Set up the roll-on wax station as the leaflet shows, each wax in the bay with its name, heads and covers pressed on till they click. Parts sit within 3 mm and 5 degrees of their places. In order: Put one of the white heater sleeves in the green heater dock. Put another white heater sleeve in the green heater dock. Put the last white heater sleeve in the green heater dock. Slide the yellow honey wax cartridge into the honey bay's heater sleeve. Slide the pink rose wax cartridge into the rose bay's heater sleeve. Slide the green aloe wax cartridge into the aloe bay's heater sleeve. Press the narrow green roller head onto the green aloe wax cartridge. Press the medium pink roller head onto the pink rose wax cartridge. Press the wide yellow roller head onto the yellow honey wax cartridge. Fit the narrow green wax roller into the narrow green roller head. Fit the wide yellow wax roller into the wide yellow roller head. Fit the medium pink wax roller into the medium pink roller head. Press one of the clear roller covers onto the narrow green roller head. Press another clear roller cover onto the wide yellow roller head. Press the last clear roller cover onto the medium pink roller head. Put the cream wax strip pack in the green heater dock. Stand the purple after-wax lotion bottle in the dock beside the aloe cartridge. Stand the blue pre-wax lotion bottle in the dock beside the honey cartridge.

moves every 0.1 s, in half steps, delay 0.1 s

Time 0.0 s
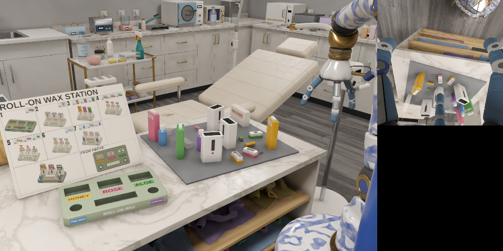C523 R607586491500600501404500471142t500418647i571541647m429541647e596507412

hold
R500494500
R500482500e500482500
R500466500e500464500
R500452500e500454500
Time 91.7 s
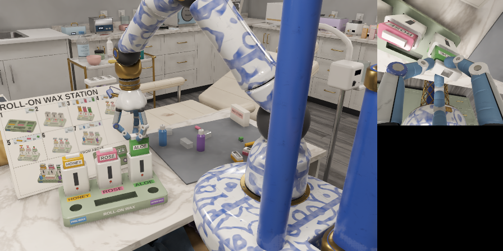C523 R459607485502600501592498539021t500481645i516507646m482508646e501500432

R502510501
R503506499
hold
hold
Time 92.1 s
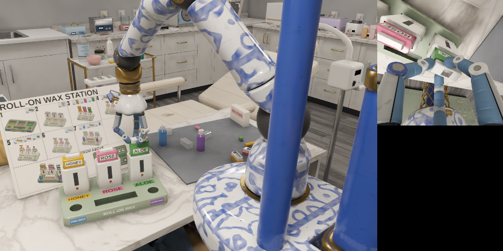C523 R459610485502600501592498539021t500481645i516507646m481508646e500501433

hold
Rt500502499i495498498m505498498
Rt500501500i499500500m501500500
Rt500499500i501501500m499501500
Rt500498500i502501500m498501500
Rt500497500i502501500m498501500
Rt500497500i502501500m498501500
Rt500493501i507505500m495504500
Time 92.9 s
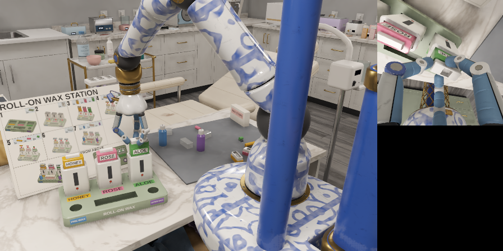C523 R459610484502600501592498539028t500478645i518508647m479510647e500501433

Rt500493501i507505500m496504500
Rt500496501i505505500
Rm499502500
Rt500499500
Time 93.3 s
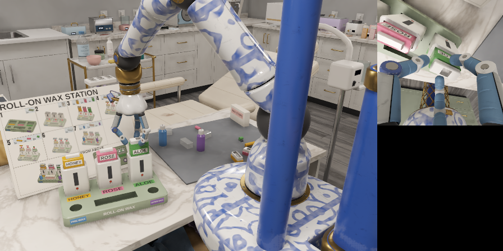C523 R459610484502600501592498539041t500472646i524514647m475514647e500501433

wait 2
R501472503t500498500i502501500m498501500
R507444505500502500500
R532430516500510500500m499501500
R557438529500520500500
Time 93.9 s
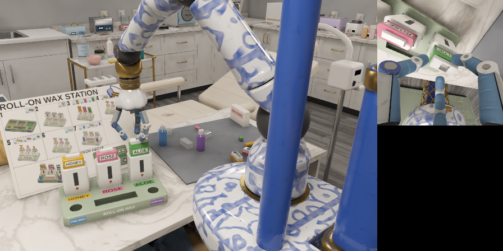C523 R460603485502600501593498538044t500470646i526515647m474515647e505497431

R579466544500526500500
R590500548500530500500
R596524551498532499500
R596534551498532499500
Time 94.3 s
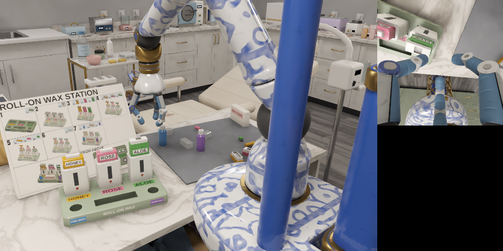C523 R477598494501600500598499519045t500469646i526515647m474515647e512494435

R595538553501532498500
R594538550501532498500
R592538549500530500500
R596540551502532501500
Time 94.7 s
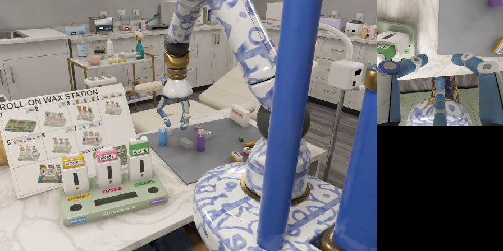C523 R495605504501600500600499498045t500469646i526515647m474515647e513495441

R594538550502532501500
R593538547501530498500
R594538550501530498500
R591538551502532501500
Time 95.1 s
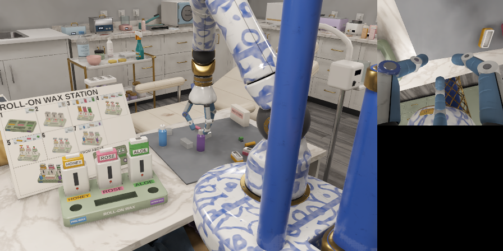C523 R515613514501600499597499476045t500469646i526515647m474515647e514499452

R594538550502532501500
R594538550502530501500
R594538550502530501500
R592540549502530501500
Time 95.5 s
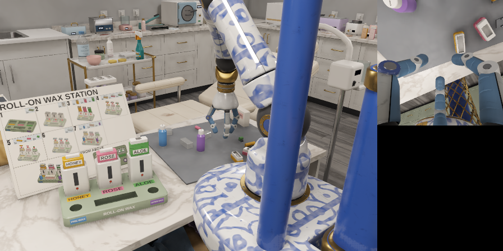C523 R537623526500600499588500452045t500469646i526515647m474515647e519508470

R586544547503530499500
R582550543503528499500
R559550530502520501500
R536546518502512501500
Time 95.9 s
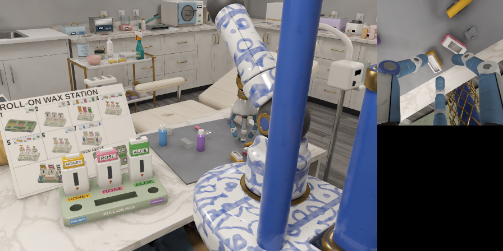C523 R555632535500600499576500435045t500469646i526515647m474515647e525518483

R514528508
hold
R500500500501500498500
hold
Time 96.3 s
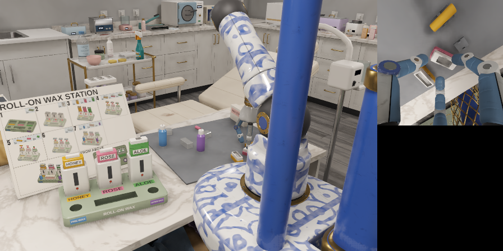C523 R558637537500600500573500432045t500469646i526515647m474515647e526521485

hold
R497514503500496500500t500502500i497499500m502499500
R496528505500494500500t500504500i496498500m504498500
R498532505t500504500i496498500
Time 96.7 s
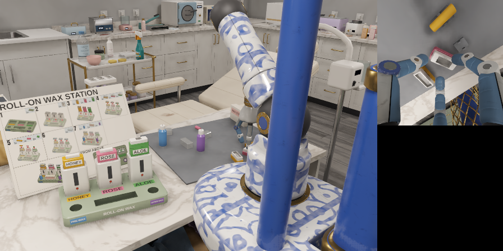C523 R558639537500600500575500433043t500470646i525515647m475515647e526523487

R499528502t500504500i496498500m504498500
R500516500t500504500i496498500m504497500
R500506500t500504500i496498500m504497500
Rt500504500i496497500m504497500
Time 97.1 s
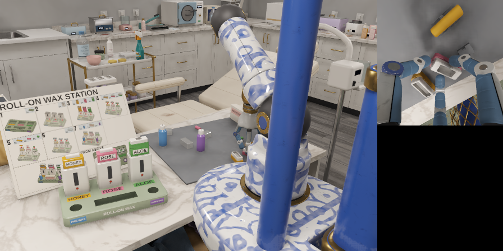C523 R557644538500600500575500434033t500475646i521512647m479512647e527525488

Rt500504500i496497500m504498500
Rt500504500i496497500m505498500
Rt500504500i499500500m501500500
Rt500502499i496498498m504498498
R500498500t500505497i491495495m508495495
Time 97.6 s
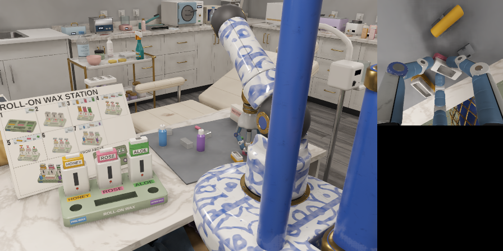C523 R557644538500600500575500434025t500480647i518510647m482510647e527525488

R500488500t500507496i488493493m512493493
R500476500m511494495
R500464500i489495495
R500460500
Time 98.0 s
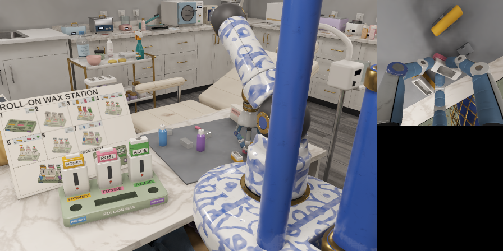C523 R557641538500600500575500434023t500480646i517509646m483509646e526522486

R500472500m512495495
hold
hold
hold
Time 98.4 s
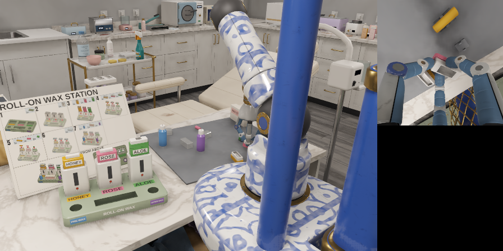C523 R557636538500600500575500434023t500481645i517509646m483509646e526520485

R491478490500496500500
R478456480500492500500
R456446461500486500500
R437450444498480499500
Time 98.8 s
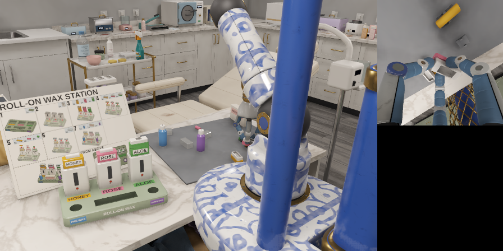C523 R555632536500600500577500436023t500481645i517509646m483509646e525517482

R426456435498476499500
R422460433498474499500
R421464430498474499500
R421466430498474499500
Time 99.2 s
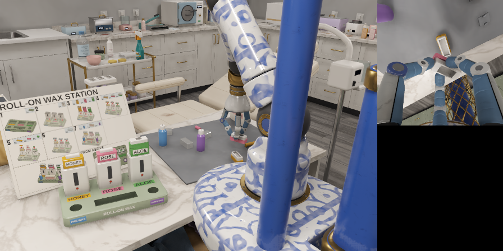C523 R541622523501600501586500449023t500481645i517509646m483509646e520505467

R421466430497474501500
R421466430496474498500
R420466434496476498500
R415466436498474499500t500506498i488495495m512496494
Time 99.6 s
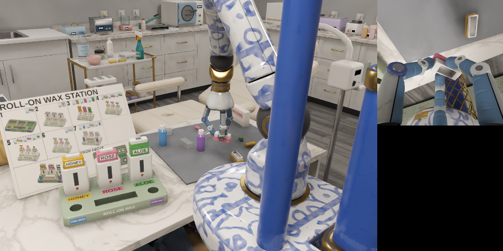C523 R524615509501600500594499466023t500481645i517509646m483509646e517496451

R413468440498474499500
R410468445498474499500
R408468451498476499500
R406468456497476501500
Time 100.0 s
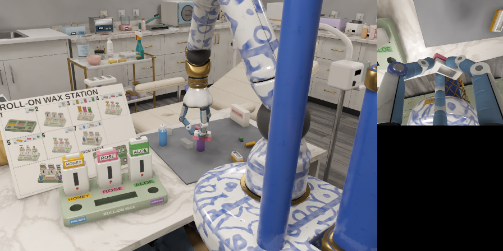C523 R503607495502600500599498487023t500481646i517509647m483510646e518491435

R401468461497476501500
R402468465498476499500i487495494
R401468467498476499500
R400470469500474500500
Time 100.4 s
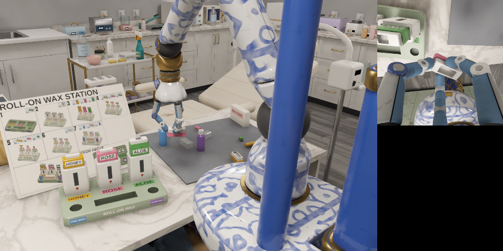C523 R485601488503600500600497502023t500481646i517509647m483510646e516491431

R397470470499476502500
R397470470499476502500e461520485
R397472470498476499500
R399478471498476499500
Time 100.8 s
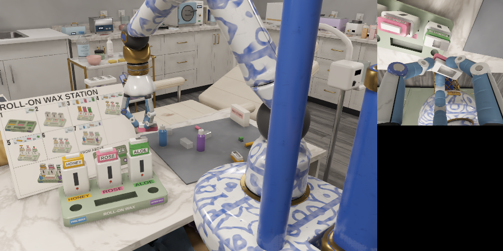C523 R461594480503600500597497523023t500481646i517509647m483510646e507496427

R401492472500476500500t500505498i486496494m512495494
R407508472499478502500
R436530481499486502500
R471542492499492502500
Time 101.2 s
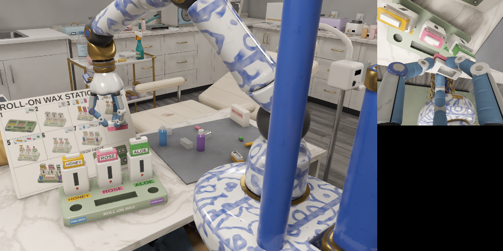C523 R441593474505600500592496538023t500481646i517510647m483510646e496503427

R494530499
hold
hold
hold
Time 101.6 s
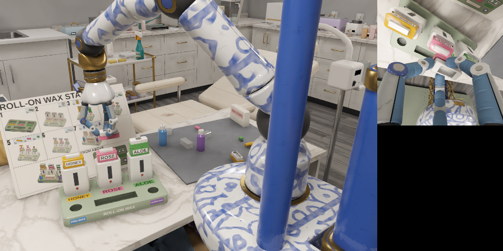C523 R439598474504600500591496540023t500481646i517510647m483509646e495504427

R500500500
R498502499502500501500t500507497i484495492m515495492
R489518500504500502500t500511495i480492489m520492489
R480536500504500502500i479491488m521491489
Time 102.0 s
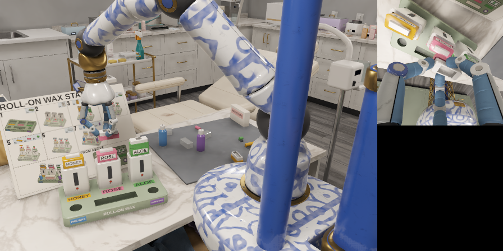C523 R439599474504600501591496540023t500481645i517510646m483510646e495504427

R484540502504500502500
R496532500
R501522498i478491488m522491488
R500516500
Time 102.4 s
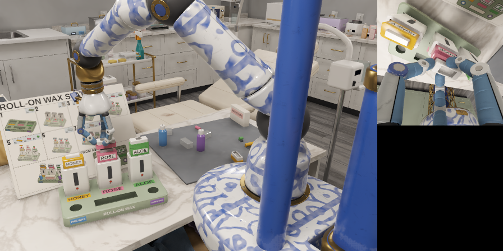C523 R436607474503600503592496540022t500482645i517510646m483510646e491508427

R500514500
R500514500t500512495i481489489m519489489
R500518500
R500522500
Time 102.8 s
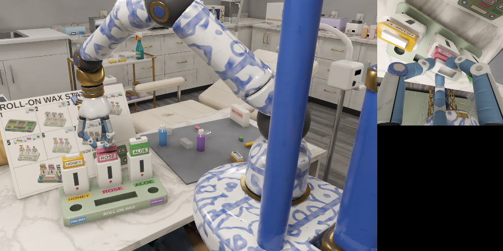C523 R436609474503600503591496540021t500483645i517509646m483509646e490509427

R502524501
R502524501
R502524501
R502524501
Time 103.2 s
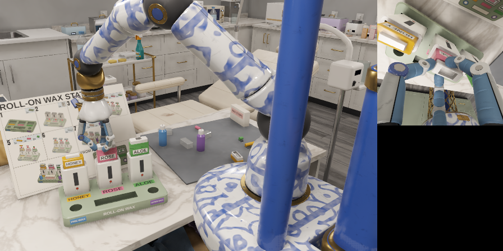C523 R436611474502600503591496540020t500483645i517508646m483508646e489510427

hold
R502522501
R502516501
R502508501
R502506501
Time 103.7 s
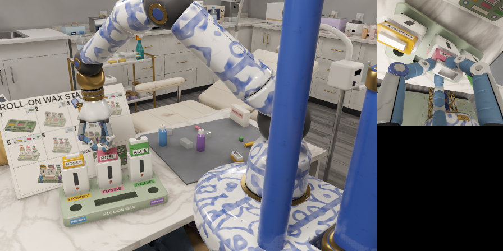C523 R436611474503600503591496540020t500484644i517508646m483508646e490510427

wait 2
R500504500t500507497i484492492m517493492
R500498500t500506497i486493493m515494493
R500492500t500505498i487493494m514494494
R502486501t500504498i488494494m513495494
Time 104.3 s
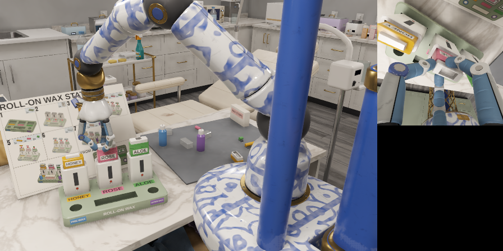C523 R436611474503600503592496540020t500484644i517509646m483508646e490510427

R502480501t500503499m512495495
R500480500i489495495m511495495
R500486500m511496495
hold
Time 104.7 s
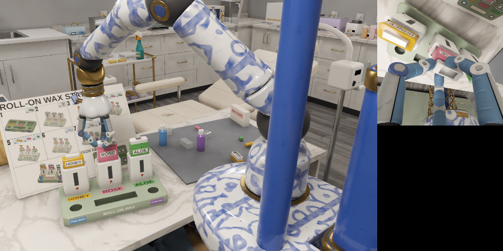C523 R436607474503600503592497540020t500483645i517508646m483507646e491508427

Rm510496495
hold
R500500500i490496495
R500508500t500503499
R500516500
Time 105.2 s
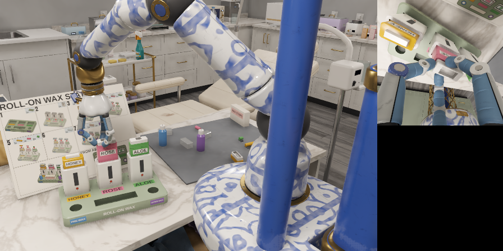C523 R436607474503600503591496540020t500483645i517508646m483507646e491508427

R500516500
R502510501
R502504501
hold
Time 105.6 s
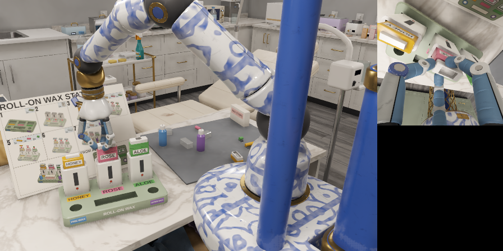C523 R436610474503600503591496540020t500483645i517508646m483507646e490509427

R501500498
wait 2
Rt500502499i493497497m507497497
Rt500501500i498499499m503499499
Rt500499500i501500500m499500500
Rt500499500i501501500m499501500
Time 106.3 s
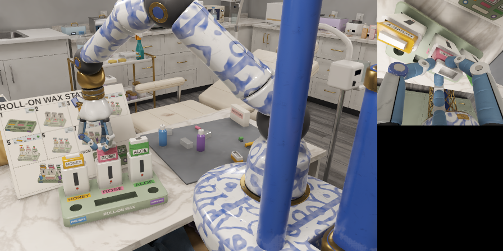C523 R436610474503600503591496540023t500482645i518509646m482508647e490509427

Rt500498500i502501500m498501500
R500500500t500497500i502501500m498501500
Rt500494500i505503500m495504500
Rt500492501i505504500m494505500
Ri504504500m495505500
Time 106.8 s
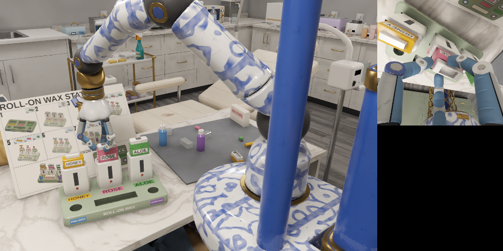C523 R436610474503600503591496540033t500476645i522511646m478511646e490509427

Rt500496501
Rm499502500
Ri501501500
Rt500499500
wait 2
R502470501t500498500i501501500m499501500
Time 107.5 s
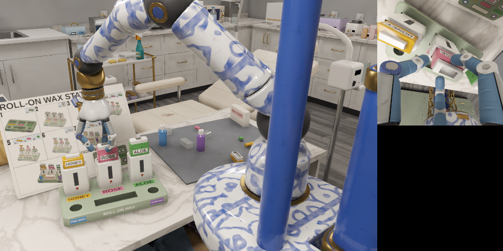C523 R436610474503600503591496540041t500472646i525514647m475514647e490509427

R508442501500498500500
R534428506500490500500i501501500
R564434513497480501500
R590458518498470499500
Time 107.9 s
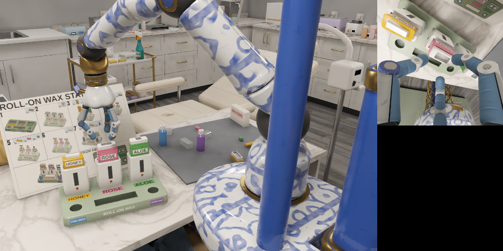C523 R443597475502600503588497547044t500470646i526515647m474515647e499501427

R606488523498464499500
R609514522498464499500
R610526522498464499500
R609528520498464499500
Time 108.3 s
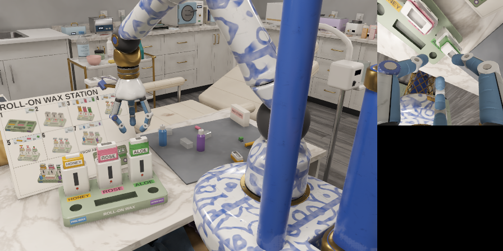C523 R465598480501600502573498568044t500470646i526515647m474515647e513492429

R609528520498464499500
R610530524498464499500
R607530530501464498500
R603532534501464498500
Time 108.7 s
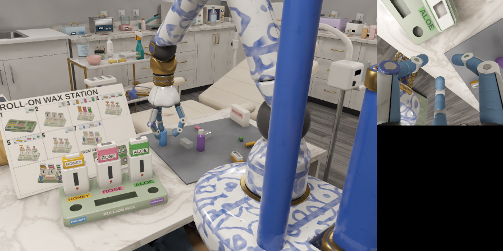C523 R485604484500600502556499583044t500470646i526515647m474515647e521489432

R600532540498462499500
R600532546498460499500
R597532554498460499500
R592532558500460500500
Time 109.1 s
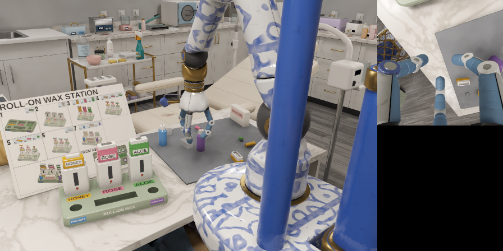C523 R509612494499600501527499596044t500470646i526515647m474515647e527489441

R588532563500460500500
R587532567500462500500
R587534567499460497500
R584538568501460498500
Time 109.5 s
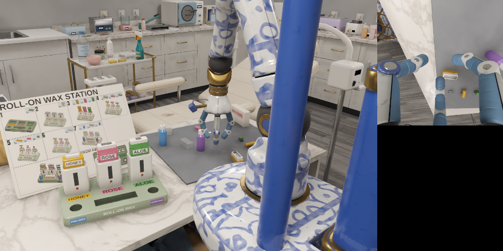C523 R526618506499600500503500600044t500470646i526515647m474515647e529492452

R581542564500462500500e522536573
R578552561500464500500
R566562553500470500500
R544562535503480499500
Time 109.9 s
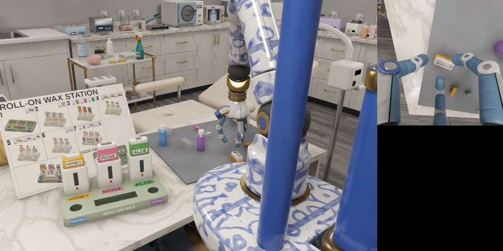C523 R543628519500600499476501597044t500470646i526515647m474515647e534500468

R520554515503490499500
R505532504
hold
hold
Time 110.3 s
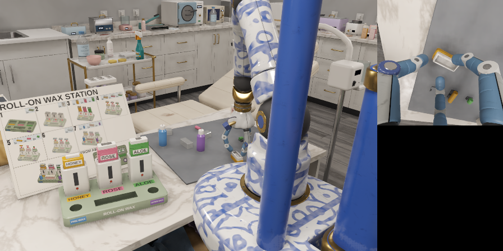C523 R547637523500600500469500595044t500470646i526515647m474515647e538508478

hold
R497514501t500504500i496497500m504497500
R497530503500502500500
R498534504t500504500i496497500m504498500
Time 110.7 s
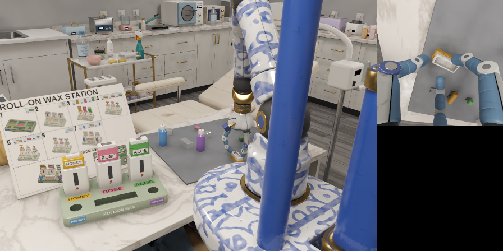C523 R546640523500600500470500595038t500473646i524513647m476513647e538510480

R499528502t500504500i496498500m504498500
R500516500t500504500i496498500m504498500
Rt500504500i496498500m504498500
R500500500t500504500i496498500m504497500
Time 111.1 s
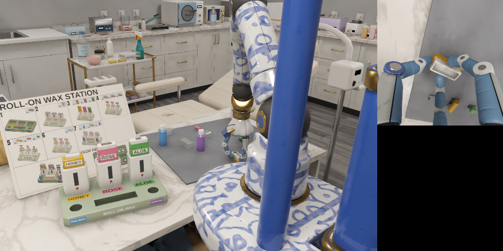C523 R546644523500600500470500595030t500477646i520511647m480511647e538512482

Rt500504500i496498500m504497500
Rt500504500i495498500m505497500
Rt500502499i497498498m503498498
Rt500505498i493496496m507496496
R500498500t500508496i489494494m511494494
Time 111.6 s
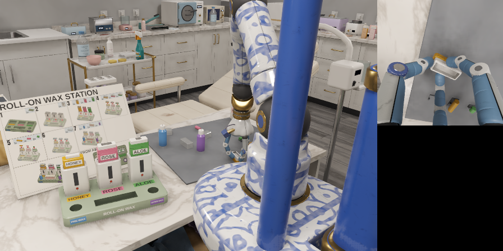C523 R546644523500600500470500595024t500479647i517510647m482510647e538512482

R500488500
R501474498
R500462500
R500460500m512494494
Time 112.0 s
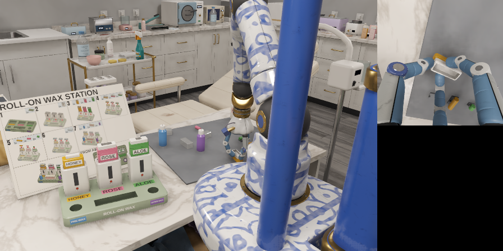C523 R547641523500600500470500595023t500480646i517509646m483509647e538509479

R500474500
hold
hold
R500500500
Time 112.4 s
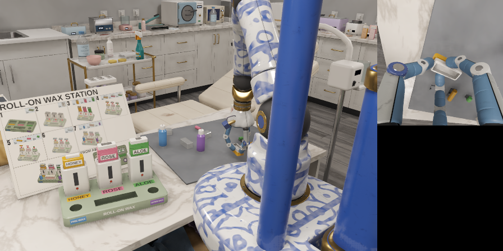C523 R546636523500600500470500595023t500480646i517509646m483509646e538507477

R499496497
R487482485500494500500
R472468470500486500500
R455460449500476500500
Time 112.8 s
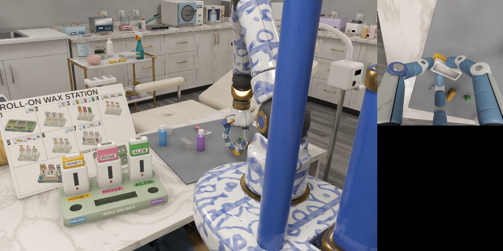C523 R545634521500600500467500595023t500480646i517509646m483509646e537506476

R442460433500470500500
R433462424500466500500
R432464422498464499500
R432464422497464501500
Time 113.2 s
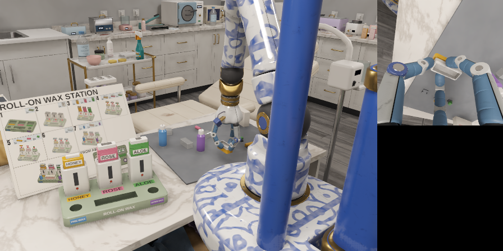C523 R532626507500600501447499585023t500481646i517509646m483509646e534497463

R432466422497464501500
R431466424500464500500
R430466425500464500500
R427466427497464501500
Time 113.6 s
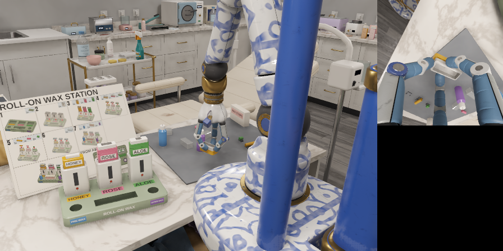C523 R517618491500600501427499568023t500481646i517509646m483509646e533490448

R425466432497464501500i488495494m512495494
R417464440499464502500
R411464448499464502500
R405466458498466499500
